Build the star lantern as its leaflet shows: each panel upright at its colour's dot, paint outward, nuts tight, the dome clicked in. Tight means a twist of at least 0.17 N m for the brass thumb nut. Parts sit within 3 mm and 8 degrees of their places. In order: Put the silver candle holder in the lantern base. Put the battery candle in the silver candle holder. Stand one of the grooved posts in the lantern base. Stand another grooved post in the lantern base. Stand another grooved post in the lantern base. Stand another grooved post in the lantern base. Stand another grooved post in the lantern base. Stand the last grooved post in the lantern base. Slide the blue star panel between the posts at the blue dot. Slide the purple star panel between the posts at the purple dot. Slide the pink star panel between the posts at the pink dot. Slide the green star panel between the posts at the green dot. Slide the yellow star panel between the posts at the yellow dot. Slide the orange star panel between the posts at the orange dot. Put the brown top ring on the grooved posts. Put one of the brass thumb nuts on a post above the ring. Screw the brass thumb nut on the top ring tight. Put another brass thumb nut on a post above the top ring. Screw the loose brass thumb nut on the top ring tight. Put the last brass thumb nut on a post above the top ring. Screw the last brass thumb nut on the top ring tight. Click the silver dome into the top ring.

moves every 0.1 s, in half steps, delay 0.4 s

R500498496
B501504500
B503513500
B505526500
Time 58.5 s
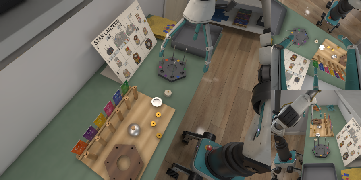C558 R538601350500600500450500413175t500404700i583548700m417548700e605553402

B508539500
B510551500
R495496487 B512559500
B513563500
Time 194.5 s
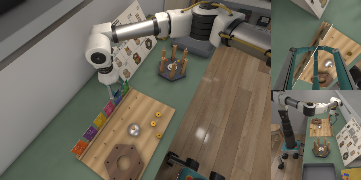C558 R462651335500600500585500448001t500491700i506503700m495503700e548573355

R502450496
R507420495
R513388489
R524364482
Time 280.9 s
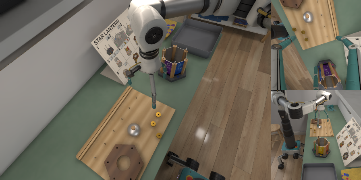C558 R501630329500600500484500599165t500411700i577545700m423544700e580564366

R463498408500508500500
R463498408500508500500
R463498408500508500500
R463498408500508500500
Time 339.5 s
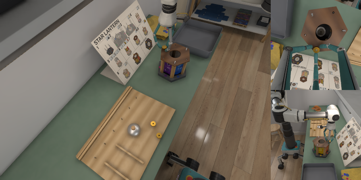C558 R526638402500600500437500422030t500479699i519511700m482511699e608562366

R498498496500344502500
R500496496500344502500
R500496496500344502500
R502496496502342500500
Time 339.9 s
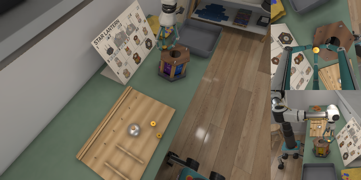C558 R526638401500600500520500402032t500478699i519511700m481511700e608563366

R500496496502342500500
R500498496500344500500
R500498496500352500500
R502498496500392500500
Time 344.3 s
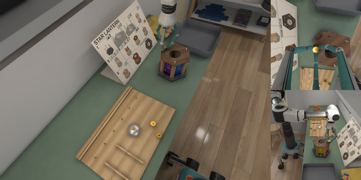C558 R525639401500600500553500415019t500484699i514508700m487509699e608562366

R502496496500552498500
R500496496500546498500
R500496498500544500500
R500496498502544500500t500509497i486495495m511489494
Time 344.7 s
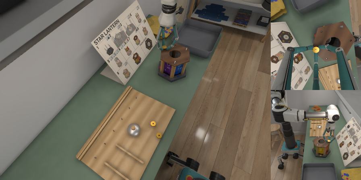C558 R525639401500600500507500400019t500484699i514508700m487509699e608562366

R502496498502544500500m511489495
R502496496500546500500
R502496496500546500500t500510497i484494494m513488494
R502496498500542500500t500511497i483494494m513487494
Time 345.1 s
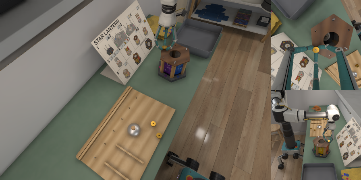C558 R525639401500600500480500402019t500484699i514508700m486509700e608562366

R502496498500530500500
Ri482495494
hold
R500496496t500510497i483495494m512487494
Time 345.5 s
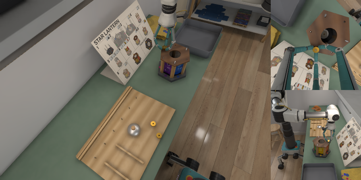C558 R525639401500600500456500410019t500484699i514508700m486509699e608562366

hold
Rt500509497i484495495
R500496498500506500500
R500496498500518500500
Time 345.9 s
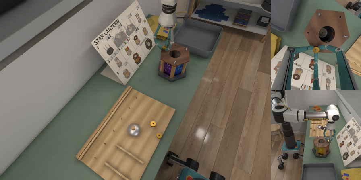C558 R526639401500600500444500417019t500485699i514508700m486509699e608562366

R500496498500528500500t500510497m514487494
R502496496502534500500
R502496496502534500500i482496494
R502496496500536500500m512487494
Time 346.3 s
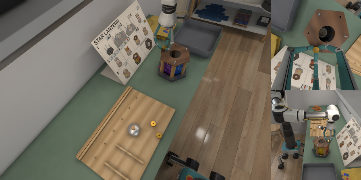C558 R525639401500600500444500417019t500484699i514508700m486508699e608563366

R502496496500536500500
R502496496500536500500
R500496496500536500500t500509497i483497494
R502496496500536500500
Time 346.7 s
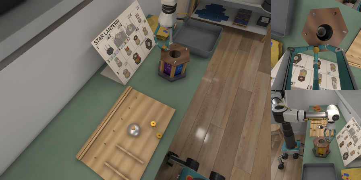C558 R525639401500600500431500427019t500484699i514507700m486509699e608563366

R500496498500536500500
R500496498500536500500t500511497i482496494m515485493
R502496498500536500500i481495493m516485492
R502496496500536500500
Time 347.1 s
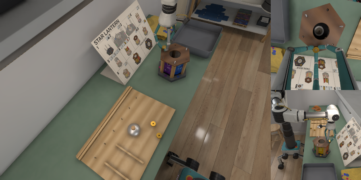C558 R526639401500600500418500442019t500484699i514508700m486509699e608563366

R502496496500530500500i481496494m514485493
Re496496502
hold
hold
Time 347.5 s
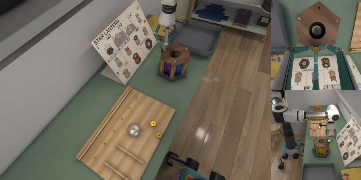C558 R526639401500600500408500460019t500484699i513508700m486509699e608563366

Rt500509497i483496494m514486493
hold
Rt500507498i488497496m510490495
R500496498500498500500t500502500i496499499m503496499
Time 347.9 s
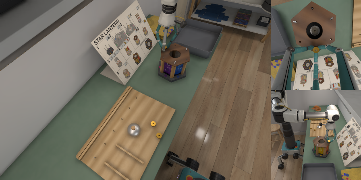C558 R526639401500600500404500472019t500485699i513509700m485508699e608562366

R500496498500496500500t500499500i501500500m499500500
R500496498500492500500t500499500i501501500m499500500
R500496496502482500500t500498500i501501500m498500500
R500496496502450500500t500498500i501501500m498501500
R500496496502418500500t500496500i504502500m497502500
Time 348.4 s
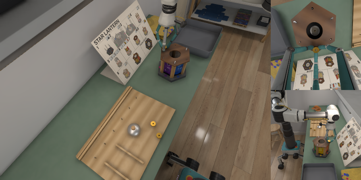C558 R526639401500600500404500472021t500484700i514509700m485509699e608562366

R500496498500392500500t500496500
R500498498500382500500
R500498498500378500500
R500498496500382500500
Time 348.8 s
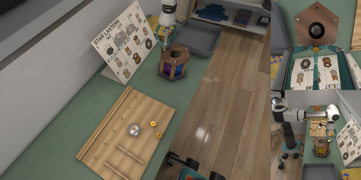C558 R526638401500600500410500457026t500481699i516510700m482510700e608562366

R500496496500414500500
R500496496500452500500
hold
hold
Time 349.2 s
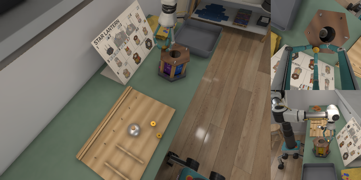C558 R526638401500600500455500411032t500478700i519512700m481511700e608563366

hold
hold
Rt500505500i495497500m504497500
hold
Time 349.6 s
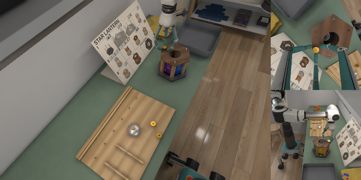C558 R526638401500600500482500402032t500478700i519512700m481511700e608563366

Rt500505500i495496500m504497500
Rt500502499i496497498m503498499
Rt500508497i489494496m511494496
Rt500514495i483490493m518490493
R500496498500504500500t500517494i479488491m521488491
R498496498500512500500m521488491
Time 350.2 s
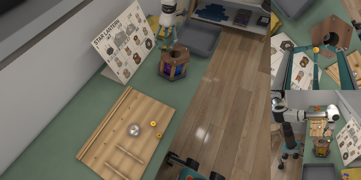C558 R526638401500600500482500402022t500483700i515508700m484509700e608563366

R498496498500520500500i479487491m522488491
R498496498502524500500i478487490
R500496498502526500500t500517495i477487490m521486491
R500496498502526500500t500517494i475488489
R500496498500526500500m520484490e500492500
R500496498500526500500
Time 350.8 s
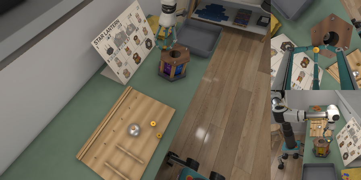C558 R525639401500600500477500403019t500485698i514508699m486509699e608563366

R500494498500522500500i474490489
hold
Ri473492489m518481491
hold
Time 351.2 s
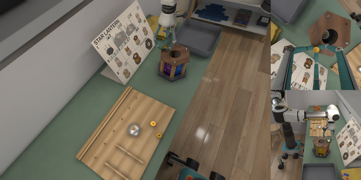C558 R525639401500600500464500407018t500485698i515506699m488510699e608563366

Ri472493489
Rm517480490
hold
hold
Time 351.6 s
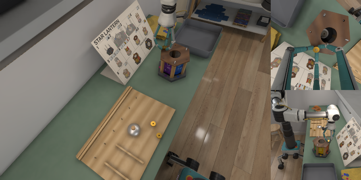C558 R525639402500600500455500411018t500485698i515506699m488510698e607562366

R500496496500508500500i471493489m517479490
R500496496500512500500
R500496496500512500500
hold
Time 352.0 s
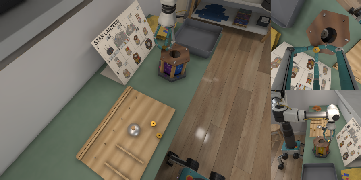C558 R525639401500600500455500411018t500485698i515507699m488510699e607562366

hold
Rt501517494i471494488
hold
hold
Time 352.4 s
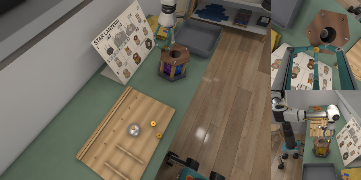C558 R525639401500600500451500413018t500485698i514507699m487509699e607562366

R500496498502506500500
R500494498502512500500
R500494498500516500500
R500496498500516500500t501517494i471494489m517479490
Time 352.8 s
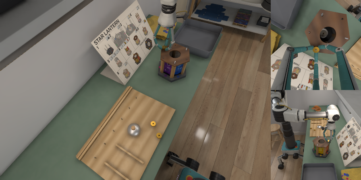C558 R525639401500600500451500413018t500485698i514508699m487509699e607562366

R500496498500516500500
R500496498500516500500
hold
hold
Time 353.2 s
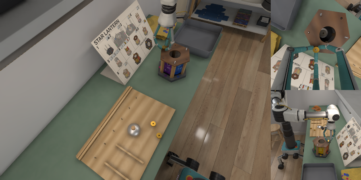C558 R525639401501600500447500415018t500485698i514508699m487509699e608562366

Rt501516494i472491489m519481490
R500494498502502502500
hold
hold
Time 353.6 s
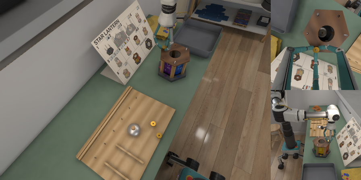C558 R525639401501600500440500420018t500485698i513509699m486507699e607562366

Rt501516494i473491489m520482490
Rt500508498i486496496m510491496
Rt500500501i499500500m500499500
Rt500499500i500501500m499500500
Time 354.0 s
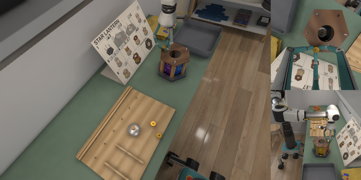C558 R525639401500600500440500420018t500485698i513509699m486507699e608562366

Rt500499500i500501500m498500500
Rt500498499i500501499
Rt500497499i501501499m498501499
R500498496t500495500i505503499m496503500
Rt500495501
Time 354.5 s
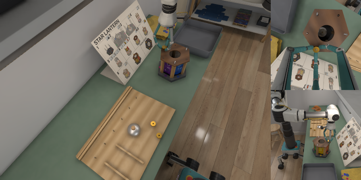C558 R525638402500600500439500421023t500483699i516510700m484508699e608562366

Rm497502501
Rt500498501i501500501
Rm499501500
hold
R500490496
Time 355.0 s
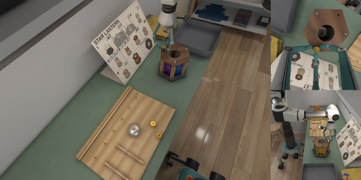C558 R525638402500600500439500421033t500478699i520512699m480511699e608562366

R501478494
R498464484500492500500
R495458467500480500500
R490462441500460500500
R482474410500440498500
R477486379500420500500
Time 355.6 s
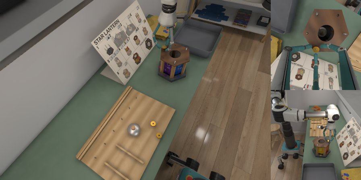C558 R525638401500600500439500421036t500476700i521513700m479512699e608562366

R472494357500404500500
R471496343498396500500
R469496336498390500500
R468498334498390500500
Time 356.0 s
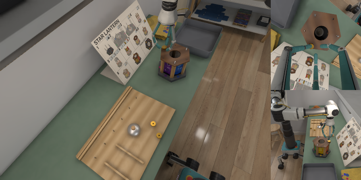C558 R524632394500600500454500411036t500476700i521513700m479512699e609560366

R468498334498388500500e457502506
R468498334500388500500e443504505
R470498334500388500500e431506503
R470498334498390500500e421510503
